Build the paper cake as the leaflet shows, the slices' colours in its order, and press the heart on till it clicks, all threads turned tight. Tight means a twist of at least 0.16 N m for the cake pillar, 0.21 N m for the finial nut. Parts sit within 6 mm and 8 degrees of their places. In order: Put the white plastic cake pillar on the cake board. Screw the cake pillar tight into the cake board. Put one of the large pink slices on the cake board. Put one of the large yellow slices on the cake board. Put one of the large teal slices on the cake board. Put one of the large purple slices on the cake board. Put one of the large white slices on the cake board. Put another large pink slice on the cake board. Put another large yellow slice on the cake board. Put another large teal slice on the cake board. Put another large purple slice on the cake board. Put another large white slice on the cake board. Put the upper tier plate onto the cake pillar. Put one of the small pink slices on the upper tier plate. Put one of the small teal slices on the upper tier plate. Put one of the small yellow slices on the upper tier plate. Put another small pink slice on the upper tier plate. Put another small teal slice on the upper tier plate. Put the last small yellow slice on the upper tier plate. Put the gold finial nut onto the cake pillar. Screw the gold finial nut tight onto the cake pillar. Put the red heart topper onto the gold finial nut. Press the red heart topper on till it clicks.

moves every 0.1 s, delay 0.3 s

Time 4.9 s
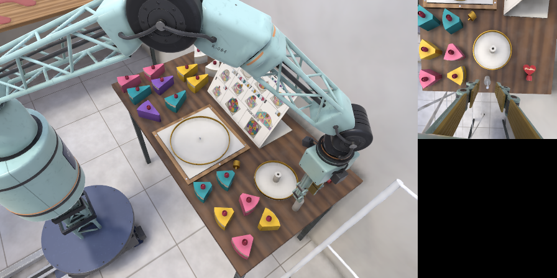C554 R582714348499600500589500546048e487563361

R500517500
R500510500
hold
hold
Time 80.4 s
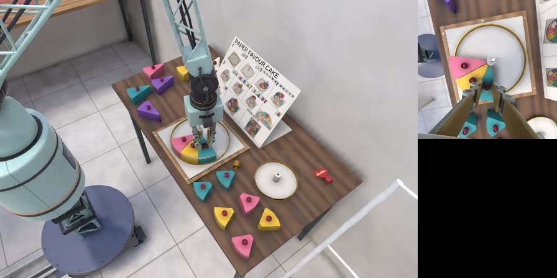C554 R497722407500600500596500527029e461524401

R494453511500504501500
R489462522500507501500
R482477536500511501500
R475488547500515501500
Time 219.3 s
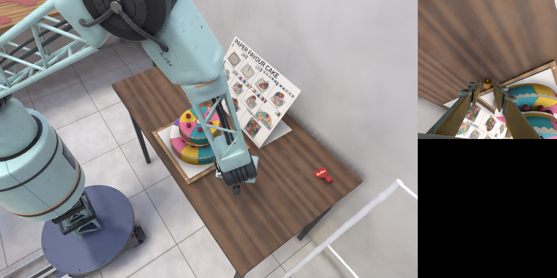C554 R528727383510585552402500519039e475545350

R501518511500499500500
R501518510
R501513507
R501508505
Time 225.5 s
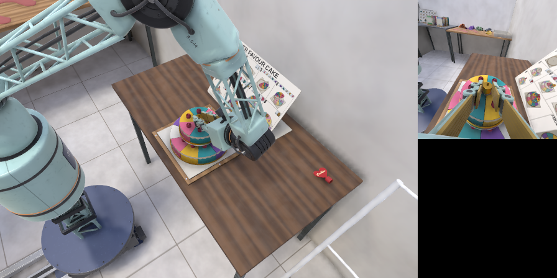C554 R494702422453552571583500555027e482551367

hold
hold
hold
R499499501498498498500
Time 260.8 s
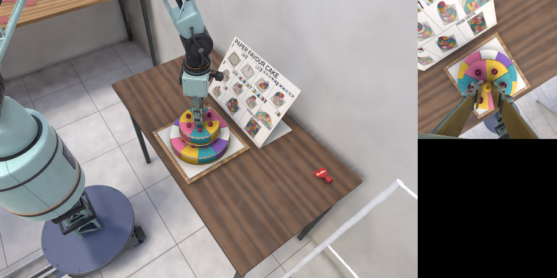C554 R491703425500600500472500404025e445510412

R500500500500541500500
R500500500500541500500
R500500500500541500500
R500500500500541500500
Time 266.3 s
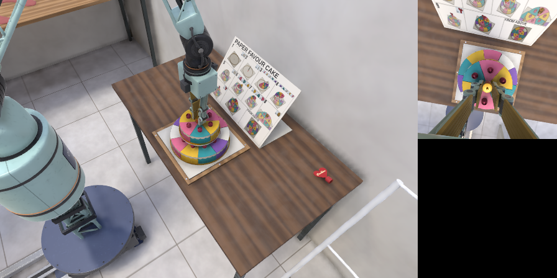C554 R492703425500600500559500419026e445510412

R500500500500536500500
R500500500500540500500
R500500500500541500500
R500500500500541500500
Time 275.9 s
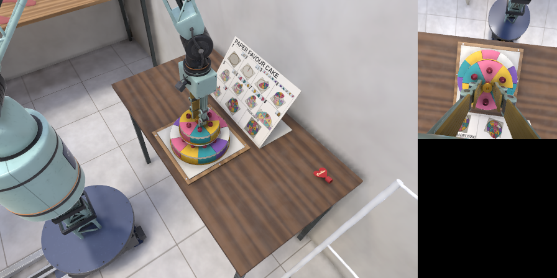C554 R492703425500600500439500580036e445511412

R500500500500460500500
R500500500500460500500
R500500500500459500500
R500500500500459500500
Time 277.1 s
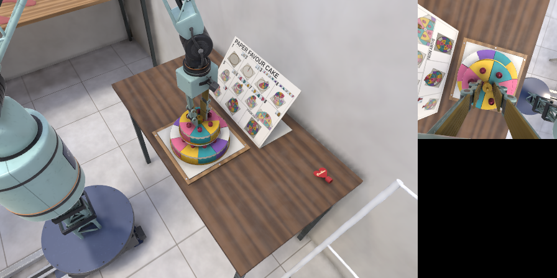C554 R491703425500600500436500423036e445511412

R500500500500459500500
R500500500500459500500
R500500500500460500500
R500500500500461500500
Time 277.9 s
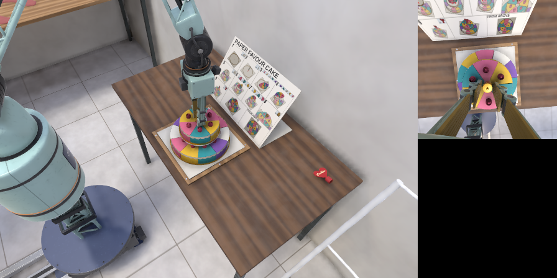C554 R491703425500600500545500411036e445511412

hold
R500500500499501500488
hold
R500500500500500500500
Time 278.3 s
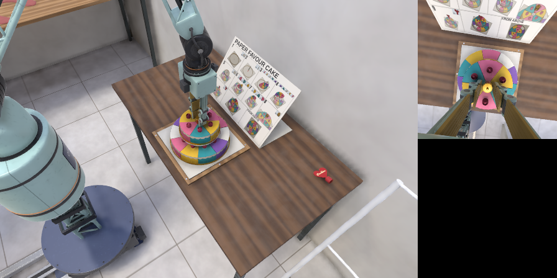C554 R491703425500600500555500416036e445511412

hold
R500500500500500500495
hold
hold
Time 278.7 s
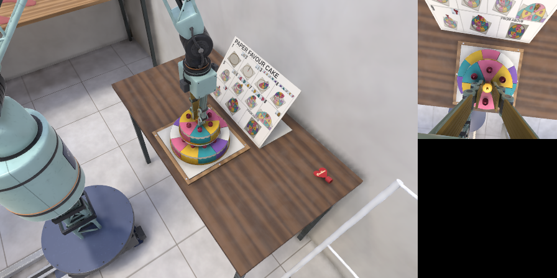C554 R491703425500600500554500416027e445511412

R500499500
hold
R500498500
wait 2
R500498500500507500500
R500498500500516500500
R500498500500526500500
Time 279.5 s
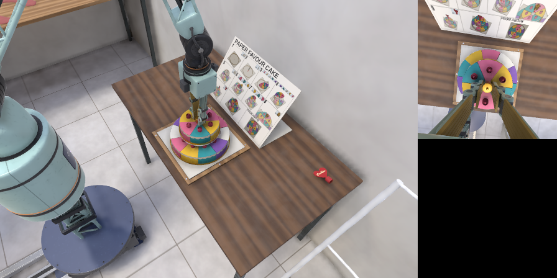C554 R491703425500600500554500416026e445511412

R500499500500534500500
R500500500500537500500
R500500500500535499500
R500501500500531499500
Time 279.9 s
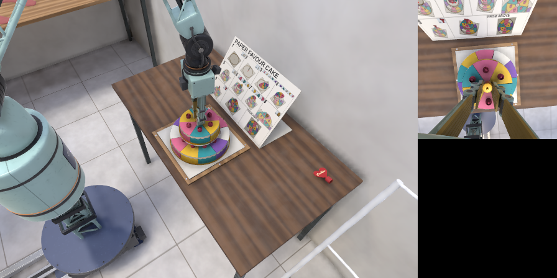C554 R492703425500600500522500403027e445511412

R500501500500526500500
R500501500500521500500
R500501500500516500500
R500500500500511500500
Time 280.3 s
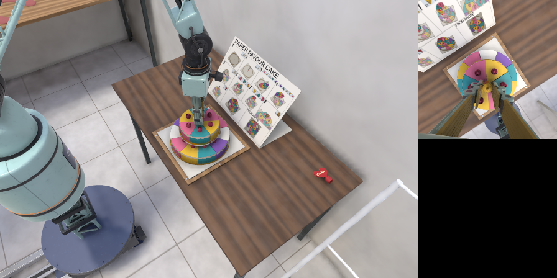C554 R492703425500600500476500403027e445510412

R500500500500507500500
hold
hold
R500500500500501500510
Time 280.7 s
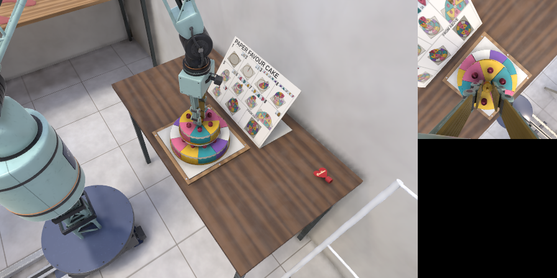C554 R491703425500600499460500408026e445511412

hold
hold
hold
hold
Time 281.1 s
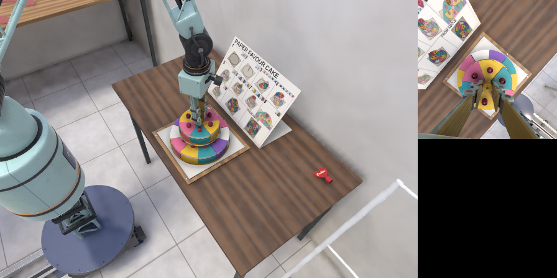C554 R491703425500600499459500409037e445511412

hold
R500500500500500500464
hold
hold
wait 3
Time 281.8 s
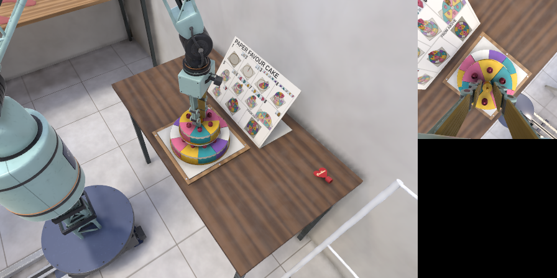C554 R491703425500600499459500409027e445511412

R500500500500505500500
R500501500501513500500
R501501500501523500500
R500501500500530500500
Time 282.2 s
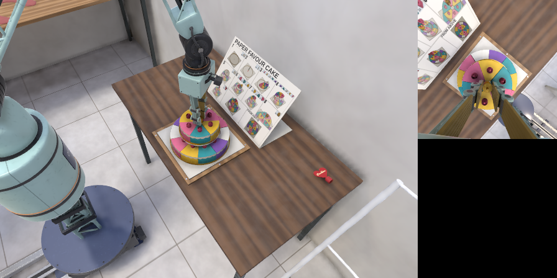C554 R491703425500600499458500409026e445511412

R500501500500531500500
R500500500500526500500
R500500500500519500500
R500500500500512500500
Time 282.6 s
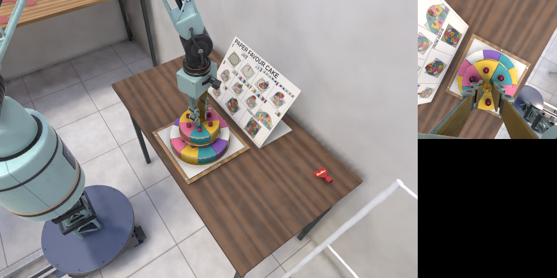C554 R492703425500600500431500428027e445511412

R500500500500506500500
hold
hold
R500500500500501500510
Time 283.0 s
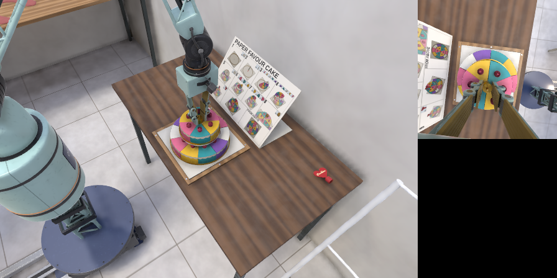C554 R491703425500600500415500447026e445511412

hold
hold
hold
hold
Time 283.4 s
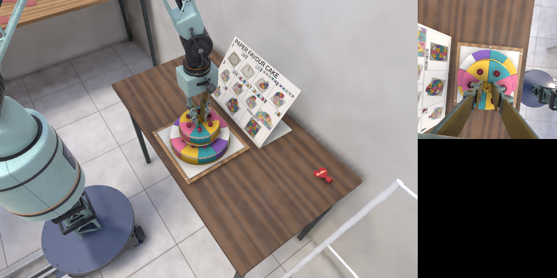C554 R491703425500600500415500448026e445511412

hold
hold
hold
hold
hold
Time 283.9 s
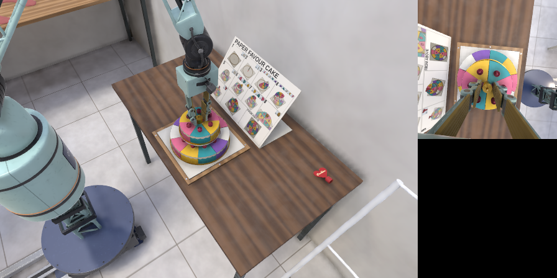C554 R491703425500600500414500448036e445511412

R500492500500500499500
R501483500501500498500
R505471499501500496500
R511468496501500496506
R522474492500500497500
R534488488499501498500
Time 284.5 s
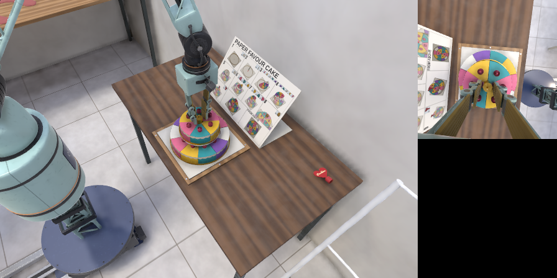C554 R492698425502600501414502448036e440506410

R546504485498501500500
R552514482497501500500
R556518480496501500500
R557519480496500499500
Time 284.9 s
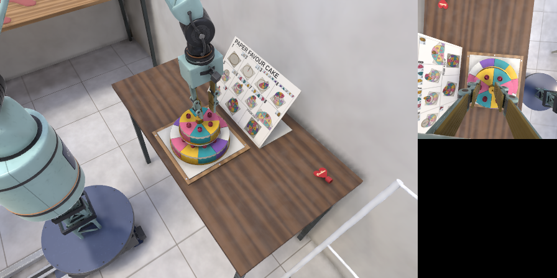C554 R503689422507600501414506449042e440505406

R557519480496500499500
R557519480496500498500
R557519480495500497500
R557519480495500497500
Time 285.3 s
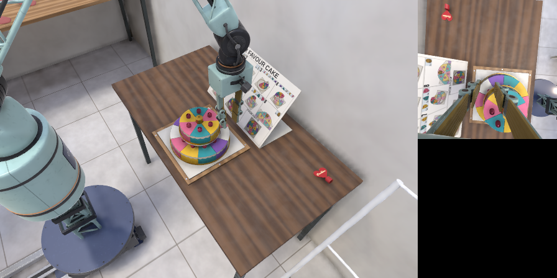C554 R526696413504600496414501449042e456519403

R557519480495500496500
R557519479495500496500
R556519480494500495500
R557520480494500495500
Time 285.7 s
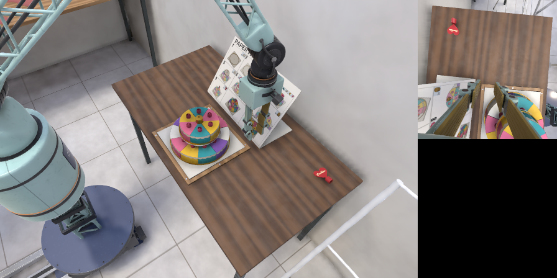C554 R550704405503600491414498449042e470535400

R557519480494499495500
R557519480494500494500
R557520480494500494500
R557520481494500493500
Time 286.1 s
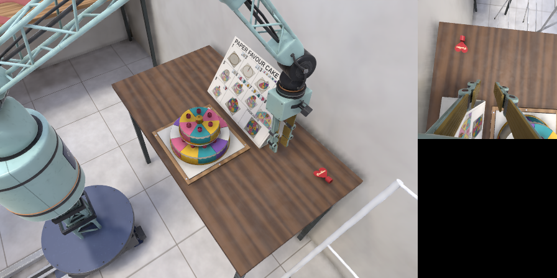C554 R574712397505599485414496450042e483553398

R555519481494500493500
R552518482493500492500
R545515484494500492500
R536513487495500493500
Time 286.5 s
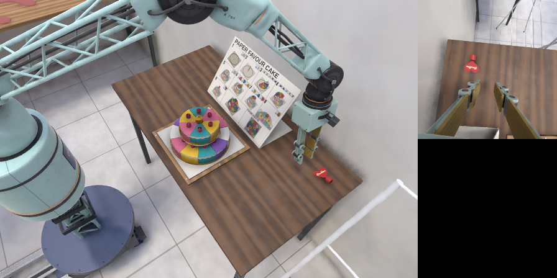C554 R597719388508597478413496450042e493576396

R525508491496500494500
R516506495
R508503498
R502502499499499497500
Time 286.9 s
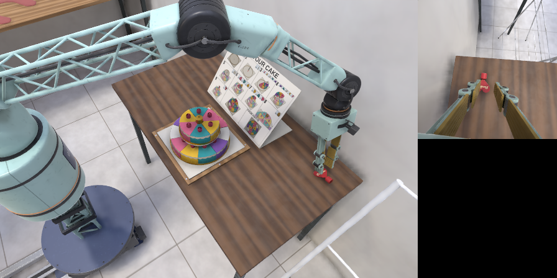C554 R614725382513595472413498451042e498593396

hold
hold
R501503499
R501508497
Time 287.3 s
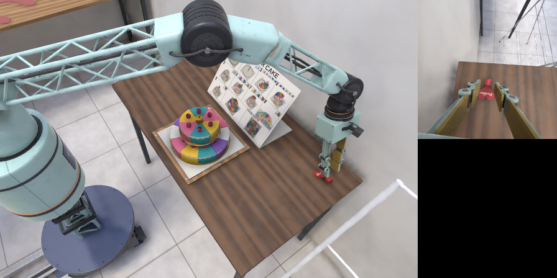C554 R617726381516594470413499451042e498593396

R502516495
R503520494
R503520494
R502515495
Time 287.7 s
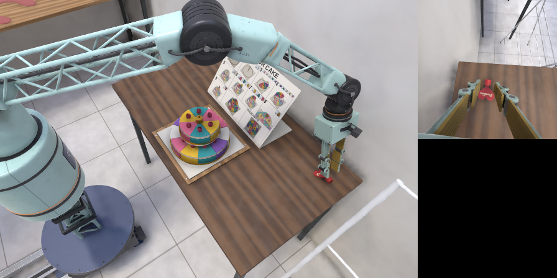C554 R617728380517594470413500451042e499596395

R502509497500500499500
R501505499
hold
R500500500
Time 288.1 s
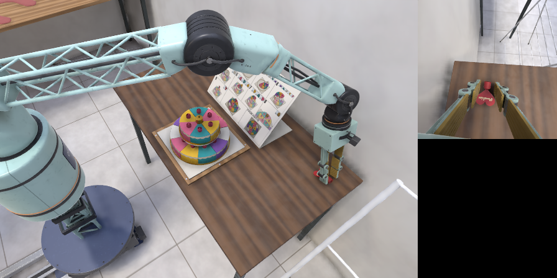C554 R618735378516594470413500451042e500601394

hold
R500500500500500500478
hold
hold
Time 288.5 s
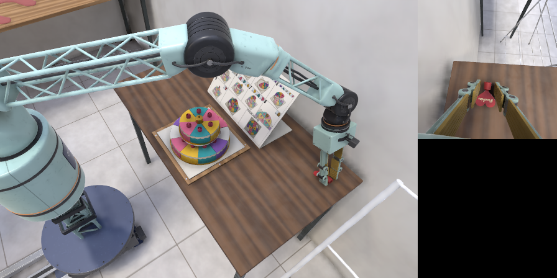C554 R619736378517594470413500451042e500601394

hold
hold
hold
hold
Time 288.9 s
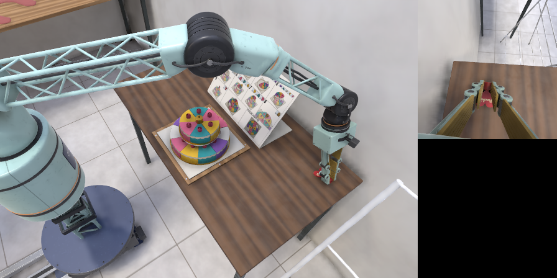C554 R618736378517594470413500451022e500601394

hold
R498492500
R494484500502500501500
R483473503505500504500
R471470505508500507500
R455471507513500511500
R443477509517501515500
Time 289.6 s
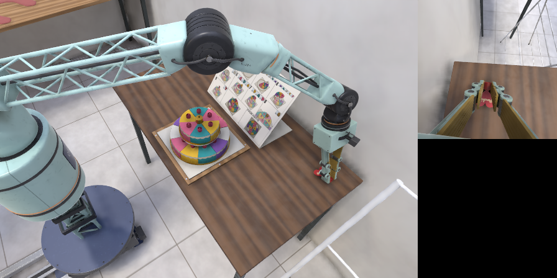C554 R617732378516594472413500451022e499594393

R437482509521501517500
R436483512523500517500
R435483511525501516500
R435484511527502516500
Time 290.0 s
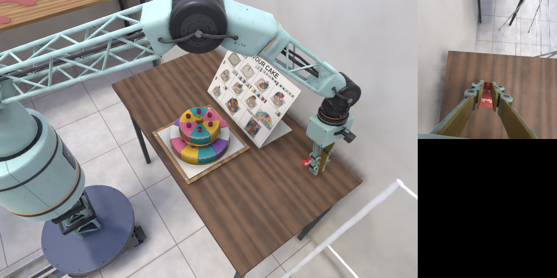C554 R597721381503599489413497451022e493573385

R435483511529503515500
R436482511530504513500
R435483511531505512500
R436482511532507511500
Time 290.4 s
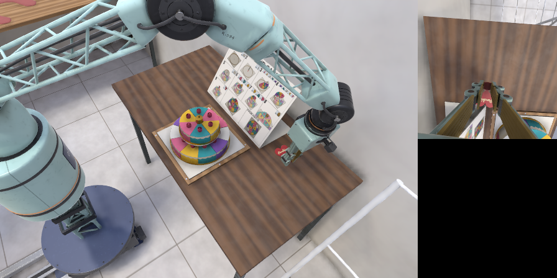C554 R570714386486597521413498451022e487560371

R437483512533510510500
R438482514532512509500
R439482518531513508500
R442483522530515507500
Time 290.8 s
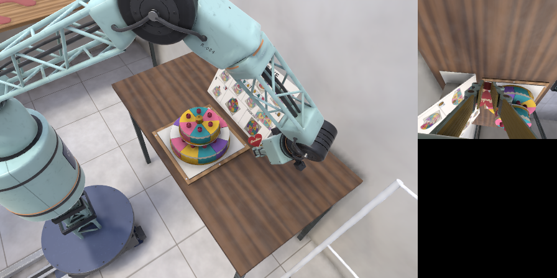C554 R543707392480578559409507460022e481553354

R444483527528516506500
R447484530525517506500
R451485534522516507500
R455488535519515507500
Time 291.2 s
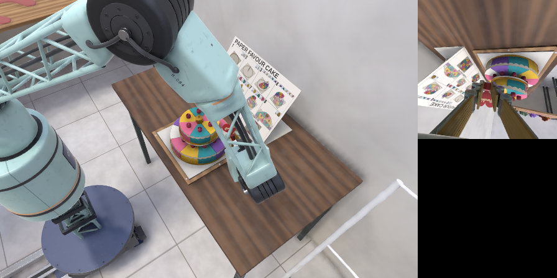C554 R518700400492548588402512484022e477553339

R463491531514512506500
R472495525509509505500
R482499516506505503500
R490502510504502502500
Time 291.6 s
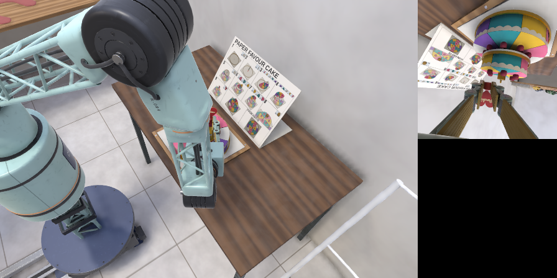C554 R497694414513523597401505512022e479558336

R496501504
R499501501
hold
hold
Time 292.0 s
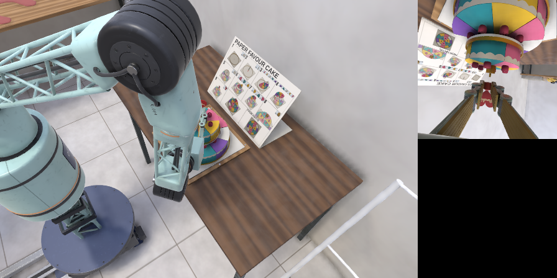C554 R491693421521517596402501521022e481561337

R499503500
R499505500500499500500
R500508499
R500509499
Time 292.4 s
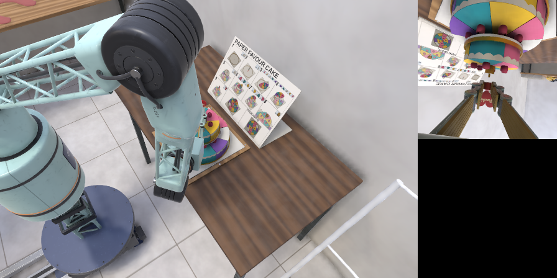C554 R491694421520516597402500520022e481562337

R500509500
R500508500
R500506500500501500500
hold
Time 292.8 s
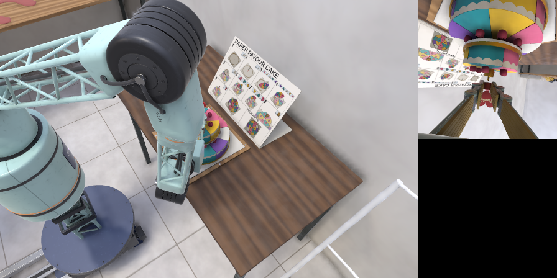C554 R491697420519516597402500519022e483566336

R500501500
hold
hold
hold
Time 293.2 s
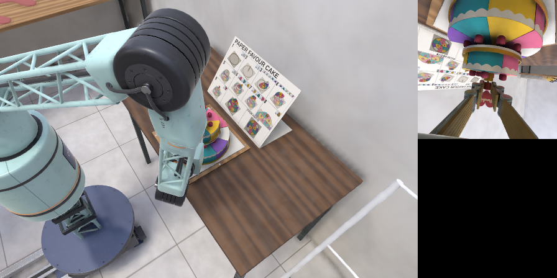C554 R491699420520516597402500520022e484568335

R500500500500500500510
hold
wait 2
R500500498
R499499494
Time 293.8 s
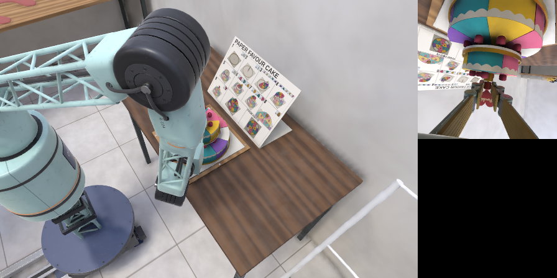C554 R491699420520516597402500520032e484568335

R498497488
R496494482
R496485482499498498500
R497473488496496495500
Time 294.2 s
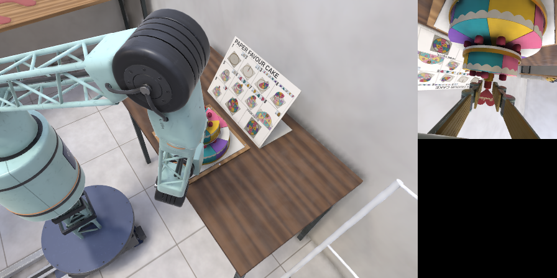C554 R490699419520516597402500520032e482568333

R499467496492491493500
R500469502488485491500
R501475505484480490500
R501482508480477489500
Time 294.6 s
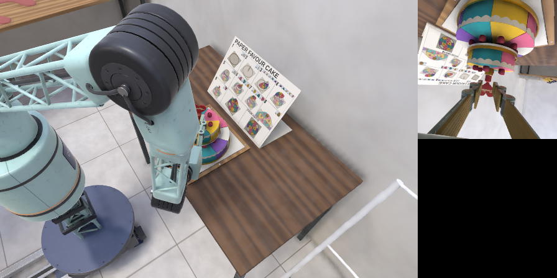C554 R489691412518519597402506517032e475554331

R501486509476475488500
R501488509474475486500
R501488509472475485500
R501490508472476485500
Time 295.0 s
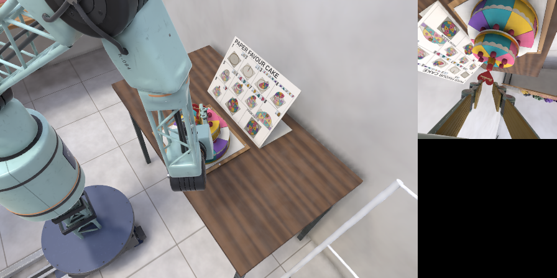C554 R489681414495541591403521485032e463530348

R502492508472477485500
R503495508474478484500
R503496509475479484500
R502499509477479484500
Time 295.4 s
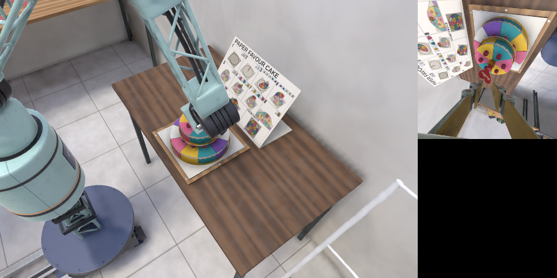C554 R489677417479574564421526444032e448510372

R502500508479480483500
R502502508481481483500
R502503509484481484500
R502506509486483486500
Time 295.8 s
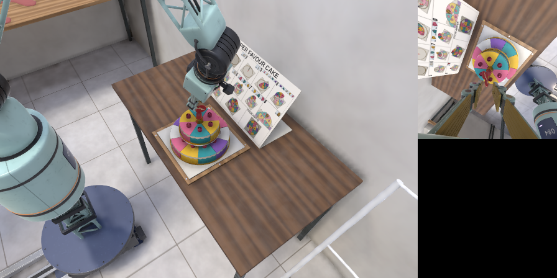C554 R490676421483594531448518417032e435499391

R502509508489485488500
R501514507492488491500
R500520505494491495500
R500526503496495499500
